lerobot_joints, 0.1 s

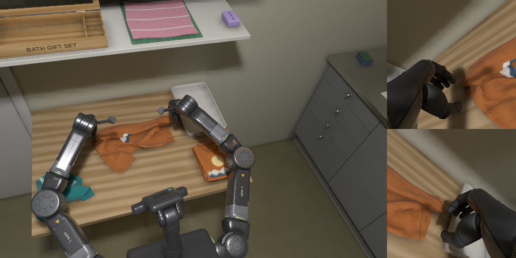R joints 128 27 -83 63 -105 79 -143, 737 -180 151, 4 1 -100, 100 -1 4, 39, tips 14 20 124, 21 74 125, 4 74 125, -13 74 122, -28 76 109. L joints 128 28 -85 63 76 -78 36, 741 187 143, 3 0 -100, -100 0 -3, 39, tips 15 -20 125, 21 -74 125, 4 -74 125, -13 -74 122, -28 -77 110. Torso joints 85. Base. Camera -172 124 1244, 58 -26 -77, -31 -95 9
{"right_j1.pos": 128.2, "right_j2.pos": 27.3, "right_j3.pos": -83.2, "right_j4.pos": 63.5, "right_j5.pos": -105.3, "right_j6.pos": 79.3, "right_j7.pos": -143.0, "right_grip.pos": 41, "right_thumb_x.pos": 14.5, "right_thumb_y.pos": 19.6, "right_thumb_z.pos": 124.5, "right_index_x.pos": 21.1, "right_index_y.pos": 73.9, "right_index_z.pos": 125.3, "right_middle_x.pos": 3.7, "right_middle_y.pos": 73.8, "right_middle_z.pos": 125.3, "right_ring_x.pos": -12.6, "right_ring_y.pos": 74.4, "right_ring_z.pos": 122.0, "right_little_x.pos": -28.1, "right_little_y.pos": 76.2, "right_little_z.pos": 109.4, "left_j1.pos": 128.4, "left_j2.pos": 27.9, "left_j3.pos": -85.4, "left_j4.pos": 63.0, "left_j5.pos": 76.1, "left_j6.pos": -77.6, "left_j7.pos": 36.0, "left_grip.pos": 40, "left_thumb_x.pos": 14.7, "left_thumb_y.pos": -19.9, "left_thumb_z.pos": 124.6, "left_index_x.pos": 20.8, "left_index_y.pos": -73.6, "left_index_z.pos": 125.5, "left_middle_x.pos": 3.6, "left_middle_y.pos": -73.6, "left_middle_z.pos": 125.4, "left_ring_x.pos": -12.7, "left_ring_y.pos": -74.2, "left_ring_z.pos": 121.8, "left_little_x.pos": -27.9, "left_little_y.pos": -76.9, "left_little_z.pos": 109.5, "t1.pos": 85.1, "forward.pos": 0.0, "left.pos": 0.0, "turn_left.pos": 0.0}

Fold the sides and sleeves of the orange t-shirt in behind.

{"right_j1.pos": 129.3, "right_j2.pos": 31.8, "right_j3.pos": -82.8, "right_j4.pos": 73.5, "right_j5.pos": -104.0, "right_j6.pos": 83.6, "right_j7.pos": -138.0, "right_grip.pos": 41, "right_thumb_x.pos": 14.6, "right_thumb_y.pos": 19.4, "right_thumb_z.pos": 124.5, "right_index_x.pos": 21.1, "right_index_y.pos": 73.2, "right_index_z.pos": 125.3, "right_middle_x.pos": 3.7, "right_middle_y.pos": 73.0, "right_middle_z.pos": 125.3, "right_ring_x.pos": -12.6, "right_ring_y.pos": 74.5, "right_ring_z.pos": 122.0, "right_little_x.pos": -28.0, "right_little_y.pos": 75.7, "right_little_z.pos": 109.4, "left_j1.pos": 129.8, "left_j2.pos": 31.2, "left_j3.pos": -84.8, "left_j4.pos": 70.7, "left_j5.pos": 77.1, "left_j6.pos": -81.6, "left_j7.pos": 39.9, "left_grip.pos": 40, "left_thumb_x.pos": 14.8, "left_thumb_y.pos": -19.8, "left_thumb_z.pos": 124.6, "left_index_x.pos": 20.8, "left_index_y.pos": -73.7, "left_index_z.pos": 125.5, "left_middle_x.pos": 3.6, "left_middle_y.pos": -73.7, "left_middle_z.pos": 125.4, "left_ring_x.pos": -12.6, "left_ring_y.pos": -74.3, "left_ring_z.pos": 121.8, "left_little_x.pos": -27.8, "left_little_y.pos": -77.1, "left_little_z.pos": 109.5, "t1.pos": 85.4, "forward.pos": 0.0, "left.pos": -0.2, "turn_left.pos": 0.0}
